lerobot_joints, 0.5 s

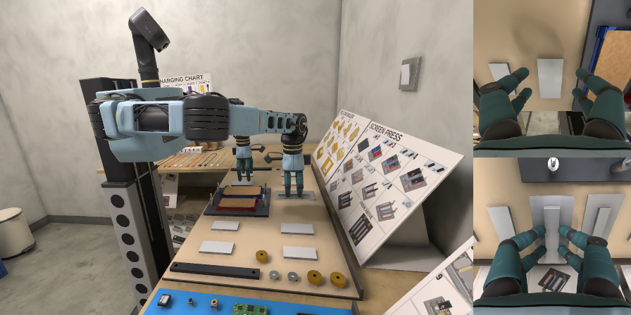R joints 89 17 -101 75 92 -79 -32, 526 -52 81, 0 0 -100, 0 100 0, 17, tips 19 -17 131, 19 17 131, -19 17 131, -19 -17 131. L joints 76 55 -96 132 -108 82 -11, 333 155 57, 0 -1 -100, 0 -100 1, 68, tips 19 42 131, 19 -42 131, -19 -42 131, -19 42 131. Torso joints 662. Base. Camera 494 -720 410, -21 93 -29, 98 19 -9
{"right_j1.pos": 89.0, "right_j2.pos": 17.4, "right_j3.pos": -100.9, "right_j4.pos": 75.4, "right_j5.pos": 91.6, "right_j6.pos": -78.7, "right_j7.pos": -31.9, "right_grip.pos": 15, "right_thumb_x.pos": 18.6, "right_thumb_y.pos": -16.5, "right_thumb_z.pos": 130.7, "right_index_x.pos": 18.6, "right_index_y.pos": 16.7, "right_index_z.pos": 130.8, "right_middle_x.pos": -18.6, "right_middle_y.pos": 16.5, "right_middle_z.pos": 130.8, "right_ring_x.pos": -18.6, "right_ring_y.pos": -16.7, "right_ring_z.pos": 130.7, "left_j1.pos": 75.9, "left_j2.pos": 55.2, "left_j3.pos": -95.5, "left_j4.pos": 132.3, "left_j5.pos": -107.8, "left_j6.pos": 82.5, "left_j7.pos": -11.5, "left_grip.pos": 61, "left_thumb_x.pos": 18.6, "left_thumb_y.pos": 42.5, "left_thumb_z.pos": 130.8, "left_index_x.pos": 18.6, "left_index_y.pos": -42.0, "left_index_z.pos": 130.9, "left_middle_x.pos": -18.6, "left_middle_y.pos": -41.8, "left_middle_z.pos": 131.2, "left_ring_x.pos": -18.6, "left_ring_y.pos": 42.0, "left_ring_z.pos": 130.7, "t1.pos": 662.2, "forward.pos": 0.0, "left.pos": 0.0, "turn_left.pos": 0.0}

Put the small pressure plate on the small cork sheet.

{"right_j1.pos": 94.2, "right_j2.pos": 27.5, "right_j3.pos": -101.9, "right_j4.pos": 106.4, "right_j5.pos": 90.7, "right_j6.pos": -79.4, "right_j7.pos": -11.4, "right_grip.pos": 2, "right_thumb_x.pos": 18.6, "right_thumb_y.pos": -8.6, "right_thumb_z.pos": 128.3, "right_index_x.pos": 18.6, "right_index_y.pos": 3.9, "right_index_z.pos": 126.4, "right_middle_x.pos": -18.6, "right_middle_y.pos": 3.8, "right_middle_z.pos": 126.4, "right_ring_x.pos": -18.6, "right_ring_y.pos": -4.0, "right_ring_z.pos": 126.1, "left_j1.pos": 77.8, "left_j2.pos": 58.2, "left_j3.pos": -97.4, "left_j4.pos": 133.1, "left_j5.pos": -107.1, "left_j6.pos": 81.6, "left_j7.pos": -13.4, "left_grip.pos": 62, "left_thumb_x.pos": 18.6, "left_thumb_y.pos": 42.7, "left_thumb_z.pos": 130.8, "left_index_x.pos": 18.6, "left_index_y.pos": -41.9, "left_index_z.pos": 130.9, "left_middle_x.pos": -18.6, "left_middle_y.pos": -41.6, "left_middle_z.pos": 131.2, "left_ring_x.pos": -18.6, "left_ring_y.pos": 42.8, "left_ring_z.pos": 130.7, "t1.pos": 659.7, "forward.pos": 0.0, "left.pos": 0.0, "turn_left.pos": 0.0}
